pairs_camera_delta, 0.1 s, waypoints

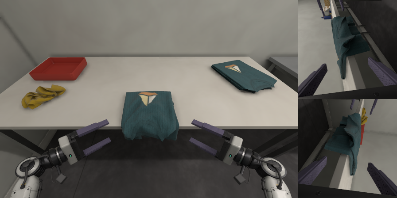R 207 154 541, -75 -31 59, -13 -80 -59, 119. L -195 154 542, 76 -30 58, -13 80 59, 120. Base. Head 0 45. Camera 1305, 0 -71 -71

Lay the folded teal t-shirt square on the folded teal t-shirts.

R: position x=-26 y=-18 z=+18 rotation rx=+0.2 ry=-0.2 rz=+0.7 | L: position x=+30 y=-17 z=+17 rotation rx=+0.2 ry=+0.4 rz=-0.6 | base forward=+1 left=+0 turn_left=+0.0 | head pan=-0.9 tilt=-0.3
